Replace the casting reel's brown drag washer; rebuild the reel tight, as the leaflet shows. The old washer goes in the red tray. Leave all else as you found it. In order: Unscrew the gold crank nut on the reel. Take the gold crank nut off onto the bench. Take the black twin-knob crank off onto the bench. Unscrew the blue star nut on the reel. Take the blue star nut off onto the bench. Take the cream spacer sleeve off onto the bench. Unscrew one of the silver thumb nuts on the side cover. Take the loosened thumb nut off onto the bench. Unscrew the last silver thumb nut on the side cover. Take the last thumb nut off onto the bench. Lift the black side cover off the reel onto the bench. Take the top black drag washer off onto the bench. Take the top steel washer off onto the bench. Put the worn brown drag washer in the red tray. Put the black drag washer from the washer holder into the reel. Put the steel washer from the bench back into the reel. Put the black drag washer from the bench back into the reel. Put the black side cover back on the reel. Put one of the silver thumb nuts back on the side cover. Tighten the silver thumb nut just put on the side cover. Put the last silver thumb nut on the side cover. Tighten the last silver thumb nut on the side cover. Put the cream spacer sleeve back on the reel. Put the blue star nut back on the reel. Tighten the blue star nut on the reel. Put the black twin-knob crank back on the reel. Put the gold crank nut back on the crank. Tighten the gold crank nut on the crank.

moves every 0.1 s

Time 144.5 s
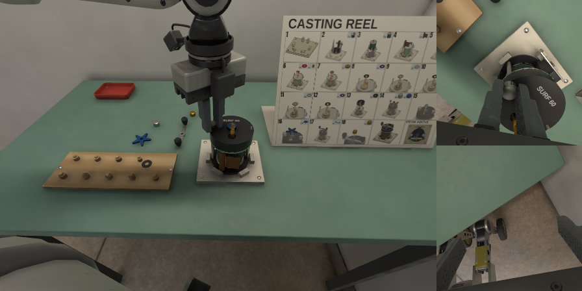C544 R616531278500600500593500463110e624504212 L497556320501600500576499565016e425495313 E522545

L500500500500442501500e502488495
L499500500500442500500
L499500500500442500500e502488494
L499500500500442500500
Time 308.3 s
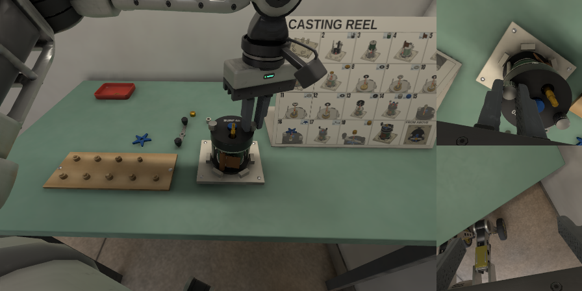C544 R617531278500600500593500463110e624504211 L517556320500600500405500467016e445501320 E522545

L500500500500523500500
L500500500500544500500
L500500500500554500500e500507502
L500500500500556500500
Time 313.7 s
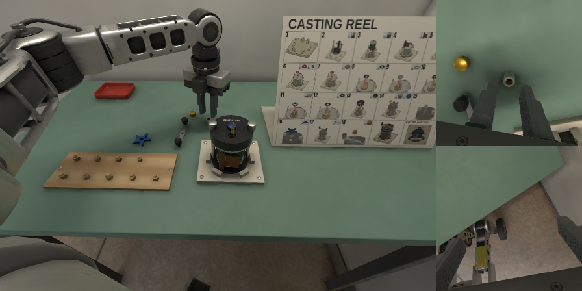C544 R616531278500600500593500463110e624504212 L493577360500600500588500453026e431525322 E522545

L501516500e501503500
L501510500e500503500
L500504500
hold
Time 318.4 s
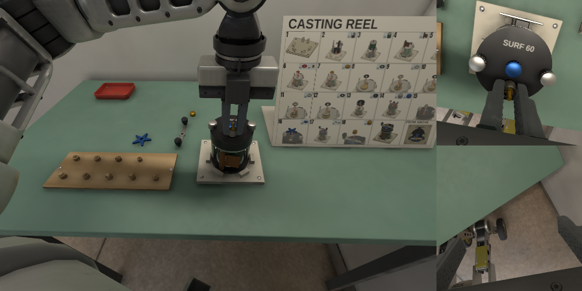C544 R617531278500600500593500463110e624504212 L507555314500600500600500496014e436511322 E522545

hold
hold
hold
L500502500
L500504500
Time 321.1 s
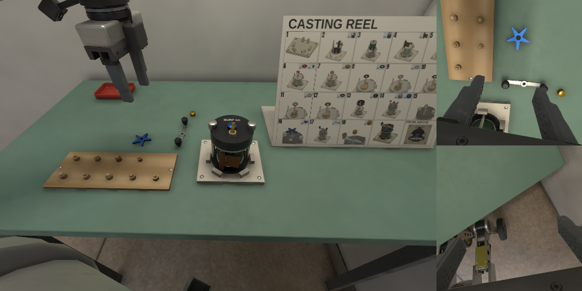C544 R617531278500600500593500463110e624504212 L458545335501600500518500598059e396511300 E522545

L477554510500461501500
L484554506500463500500
L490550504501466500500
L495538502501474500500
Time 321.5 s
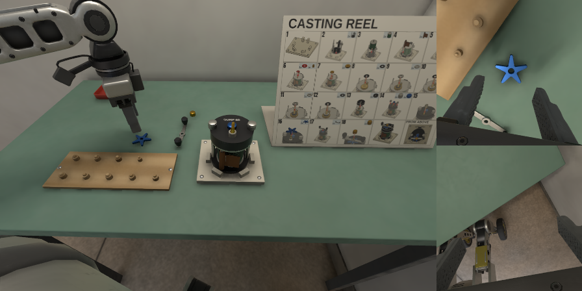C544 R617531278500600500593500463110e624504212 L448571339500600500456500590059e391519295 E522545

L499525501500483500500
L500512500500492500500
hold
L501499500500500500500
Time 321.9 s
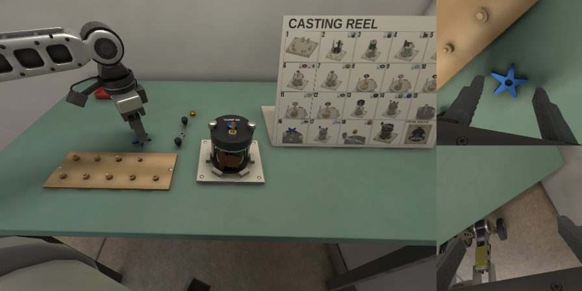C544 R617531278500600500593500463110e624504212 L448578340500600500442500581059e391521295 E522545

hold
L500500500
hold
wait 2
L501507500
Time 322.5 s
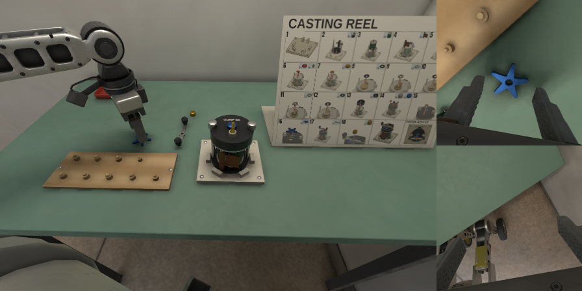C544 R617531278500600500593500463110e624504212 L448578340500600500442500582059e391521295 E522545

L501514500
L500515500
L500510500
L500505500
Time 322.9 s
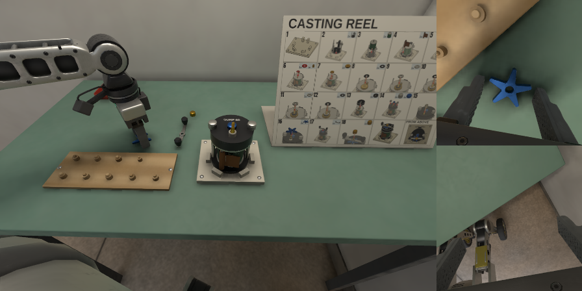C544 R617531278500600500593500463110e624504212 L448583340500600500442500582059e391522296 E522545

hold
hold
L500500500500500500460
L500500500500500500460
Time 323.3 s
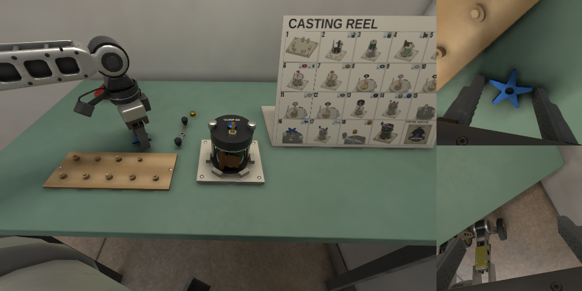C544 R617531278500600500593500463110e624504212 L448584340500600500442500582048e391522296 E522545

L500500500500500500460
L500500500500500500490
L500500500500500500490
L500500500500500500490
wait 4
L500489500
L502478499500497500500
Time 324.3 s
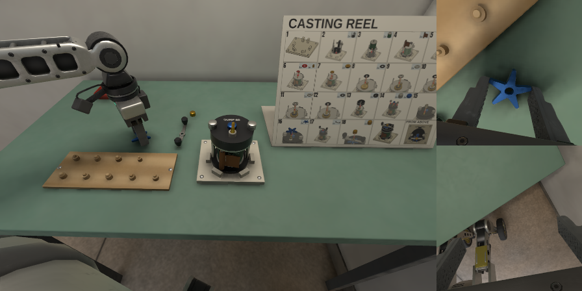C544 R617531278500600500593500463110e624504212 L448582340500600500442500582047e391522296 E522545

L509467496500485500500
L518460493500471500500
L529459488500461500500
L537462484500456500500e521478518
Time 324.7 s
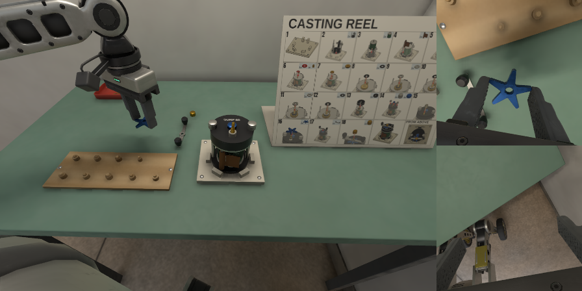C544 R617531278500600500593500463110e624504212 L458564336500600500411500546047e394517299 E522545

L543466482500454500500e526474520
L546470481499453500500e529474520
L548475480499453499500e533474519
L550478479500453499500e537473517
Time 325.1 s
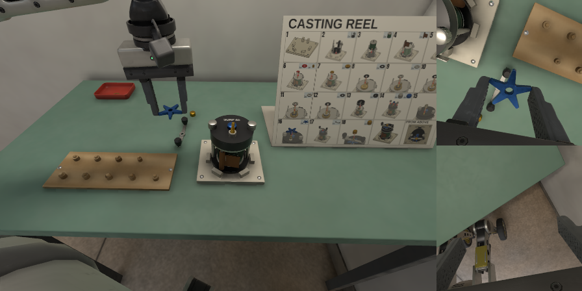C544 R616531278500600500593500463110e624504212 L475552328500600500401500487047e407506308 E522545

L551482478500453500500e541473515
L551486479500454500500e544473512
L549490480500457499500e543475508
L543494482500461499500e539479504
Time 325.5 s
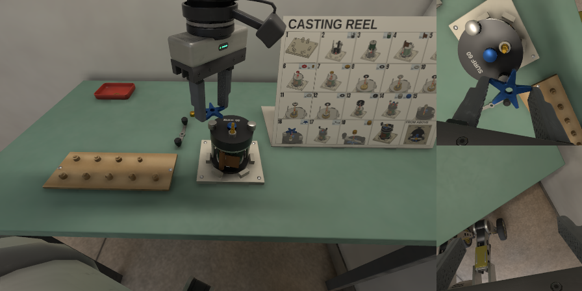C544 R616531278500600500593500463110e624504212 L500546318499600500437500423047e426494313 E522545

L531500487500471499500
L519504492500481499500
L509504496500490499500
hold
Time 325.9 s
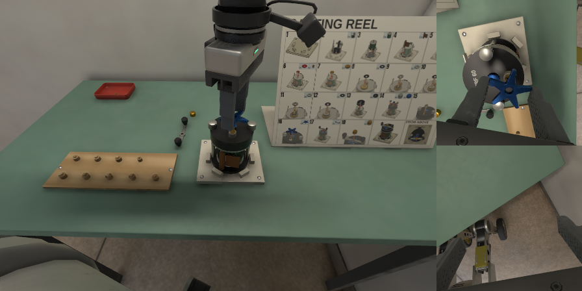C544 R617531278500600500593500463110e624504212 L507547314500600500458500409047e435490314 E522545

hold
hold
L500507501
L500514501
L499513500
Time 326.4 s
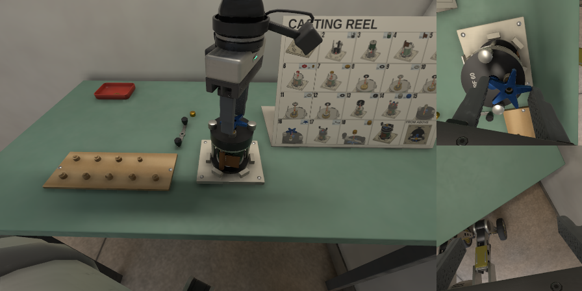C544 R617531278500600500593500463110e624504212 L507550315500600500457500410047e435491314 E522545

L499508500
L500504500
hold
hold
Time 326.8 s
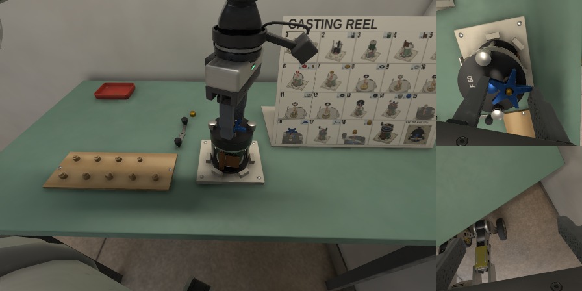C544 R617531278500600500593500463110e624504212 L507552315500600500457500410047e435492315 E522545

L500501500500524500500
L500501500500548500500e500509504
L500501500500557500500
L500501500500558500500
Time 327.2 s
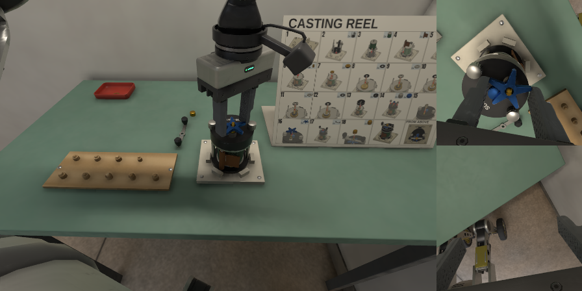C544 R617531278500600500593500463110e624504212 L507552315500600500416500446047e435495316 E522545

L499501500500558500500e500510505
L499501500500557500500
L499501500500557500500
L499501500500557500500e501509503
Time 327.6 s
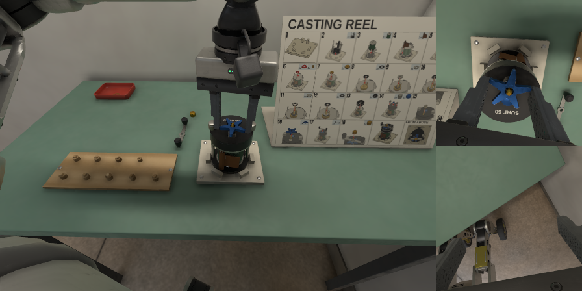C544 R616531278500600500593500463110e624504212 L507552315500600500405500530047e435501318 E522545

L499501500500557500500
L499501500500557500500
L499501500500557500500
L499501500500557500500e501508503
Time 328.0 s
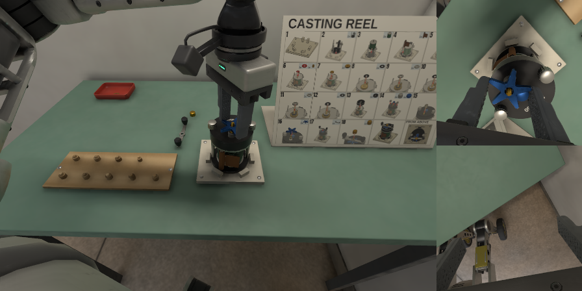C544 R617531278500600500593500463110e624504212 L507552315500600500461500592047e435505320 E522545

L499501500500558500500
L499501500500558500500
L499501500500557501500e502507502
L499501501500557501500
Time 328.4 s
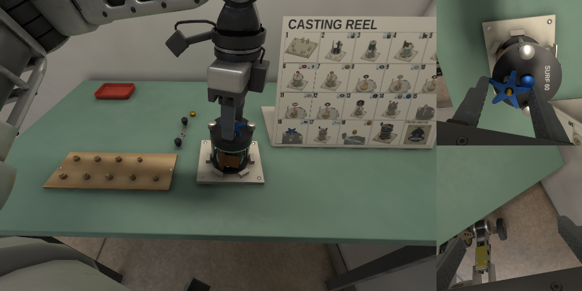C544 R616531278500600500593500463110e624504212 L507552315501600500535500594047e436508321 E522545

L499500501500557500500
L499500501500557500500e501507502
L500500500500557500500
L500501500501557501500
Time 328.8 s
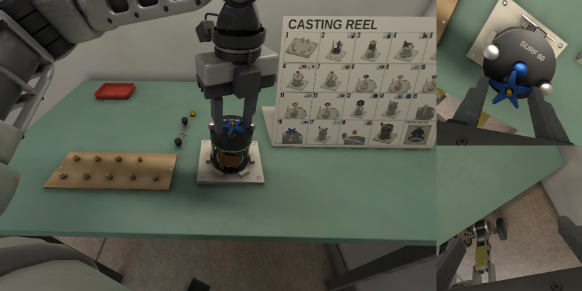C544 R616531278500600500593500463110e624504212 L507552315501600500597500524047e437512322 E522545

L500500501501557500500e502505501
L499500501500557500500
L499500501500557500500e499496499
L500500500500558500500
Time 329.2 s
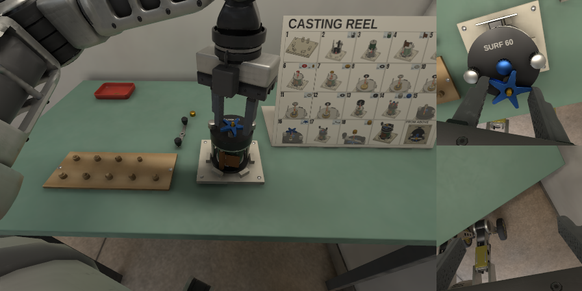C544 R617531278500600500593500463110e624504212 L507552315500600500581500442047e437513322 E522545

L500500500500558500500e501501500
L500500500500553500511
L500500500500533500500
L500500500500512500500
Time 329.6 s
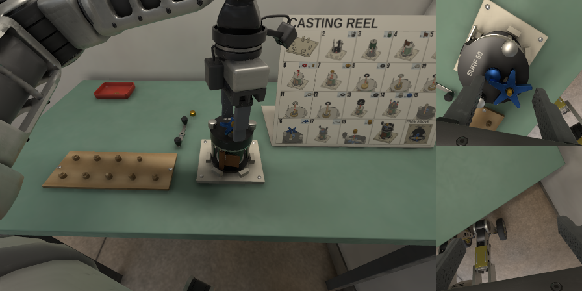C544 R617530278500600500593500463110e624504212 L507552315500600500523500403058e437514323 E522545

hold
L500500500500496500500
L500500500500475500500
L500500500500453500500
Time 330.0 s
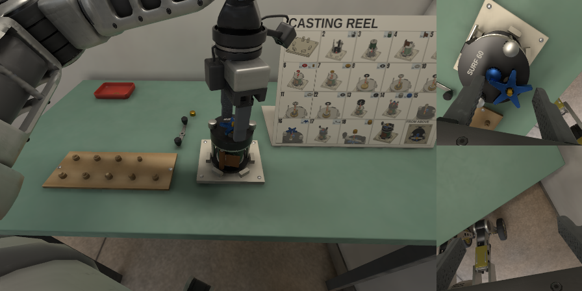C544 R617530278500600500593500463110e624504212 L507552315500600500536500407058e437514323 E522545

L500500500500444500500e498491498
L500500500500442500500
L500500500500442500500
L500500500500442500500e498491498
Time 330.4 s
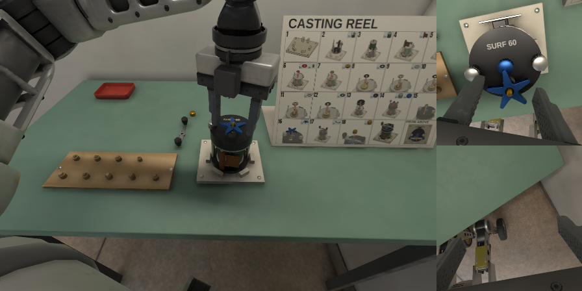C544 R617531278500600500593500463110e624504212 L507552315500600500594500467058e437511322 E522545

L499500500500442500500
L499500500500442500500
L500500500500442500500e499491497
L500499501500442500500
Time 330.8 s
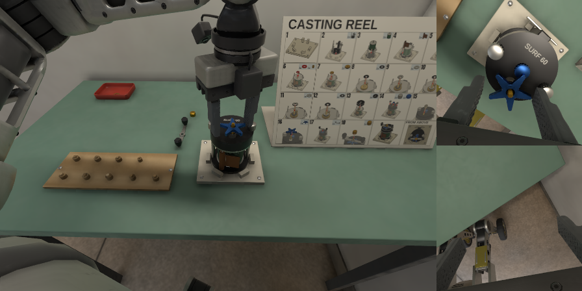C544 R617531278500600500593500463110e624504211 L507552315500600500586500552058e436507321 E522545

L500500500500442500500
L500500500499442500500e499490497
L500500500499442500500
L500500500500442500500
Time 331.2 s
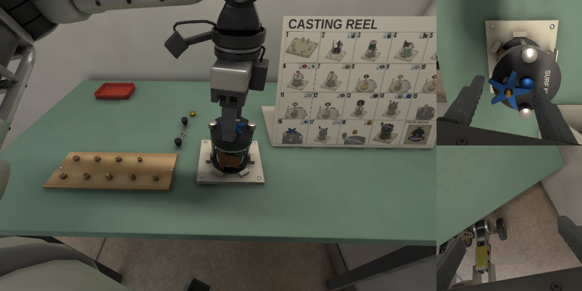C544 R616531278500600500593500463110e624504212 L507552315500600500526500597058e435503319 E522545

L500500499500442500500e500489496
L500500499500442500500
L500500500500442500500
L500500500500442500500e500489495
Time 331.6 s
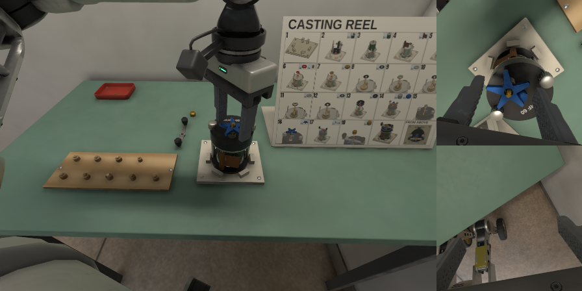C544 R617531278500600500593500463110e624504212 L507552315500600500434500575058e435499318 E522545

L500500500500442500500
L500499500500442500500
L501500500500442500500e501488495
L500500500500442500500
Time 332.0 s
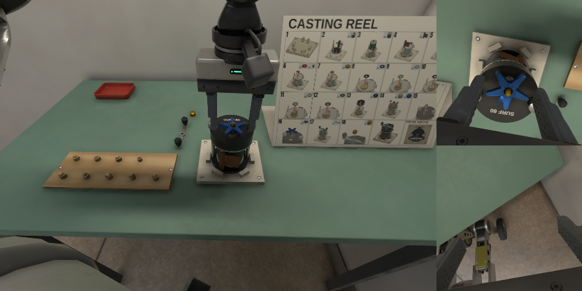C544 R617531278500600500593500463110e624504212 L507552315500600500400500496058e435494316 E522545

L500500500500442500500e500487493
L500500500500442500500
L501500500500442500500
L500500500500446500500e501487493
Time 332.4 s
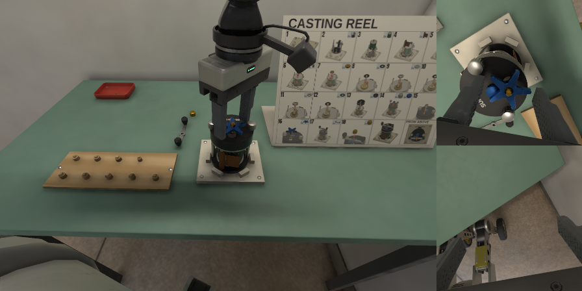C544 R617531278500600500593500463110e624504212 L507552315500600500439500421058e436489313 E522545

L500500500500466500500
L500499500500488500500
L500500500
hold
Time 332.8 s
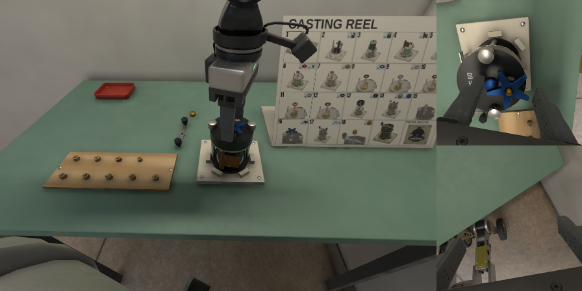C544 R616531278500600500593500463110e624504212 L507552315500600500466500406058e436486312 E522545

L500500500500500499460
L500500500500500500460
L500500500500500500460
L500500500500500500490
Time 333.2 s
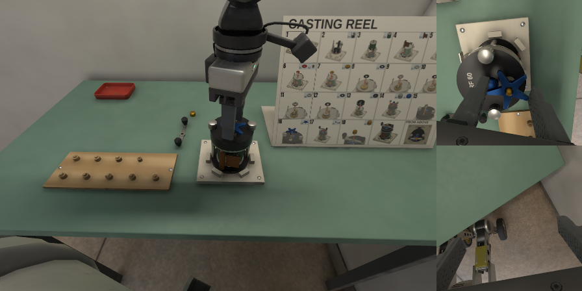C544 R617531278500600500593500463110e624504212 L507552315500600500466500406048e436487312 E522545

L500500500500504500490
L500500500500525500490
L500500500500546500500
L500500500500555500500e498511506
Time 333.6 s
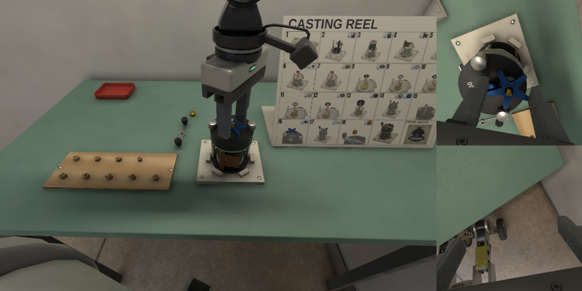C544 R617531278500600500593500463110e624504212 L507552315500600500435500424048e436490313 E522545

L500500500500557500500
L500500500500558500500
L500500500500558500500e498510505
L500500500500558500500
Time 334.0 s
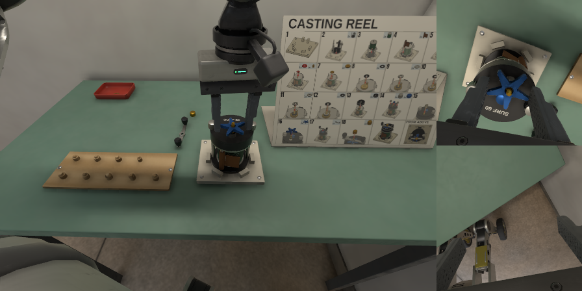C544 R617531278500600500593500463110e624504211 L507552315500600500401500490048e435494316 E522545

L500500500500558500500
L499500500500557500500e499509504
L499500500500557500500
L500500500500558500500
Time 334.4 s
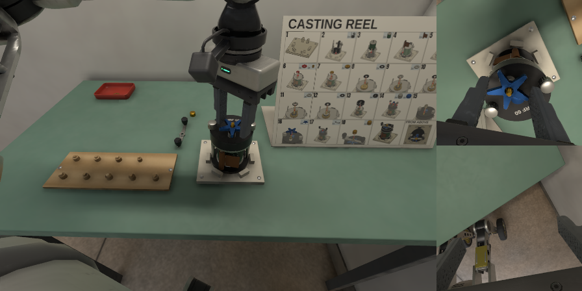C544 R616531278500600500593500463110e624504212 L507552315500600500436500577048e435499318 E522545

L500500500500558500500
L500500500500557500500e501508503
L499500500500557500500
L500500500500558501500
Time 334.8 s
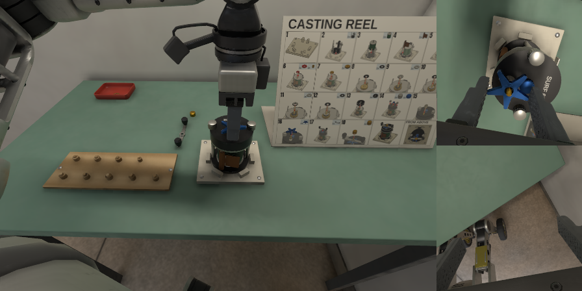C544 R616531278500600500593500463110e624504212 L507552315501600500517500598048e435504320 E522545

L500500501500558501500e502508503
L500500501500558500500
L499500500500558500500
L500501500500558500500e502506502
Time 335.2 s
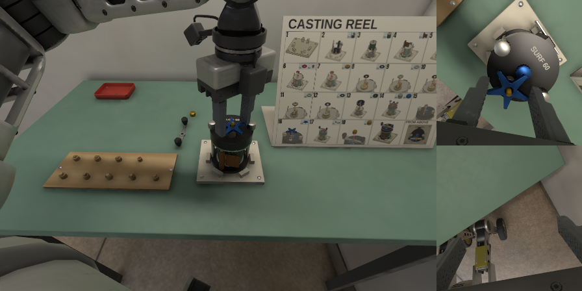C544 R617531278500600500593500463110e624504212 L507552315500600500587500549048e436508321 E522545

L500501500500557501500
L500500500500557500500
L499500501500558500500
L500500500500558500500e502505501
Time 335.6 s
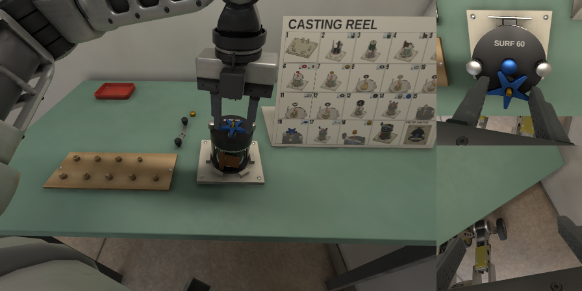C544 R617531278500600500593500463110e624504211 L507552315500600500594499465048e437512322 E522545

L500500500501558500500
L500500500501558500500
L500500501500553500510
L500500501500533500500
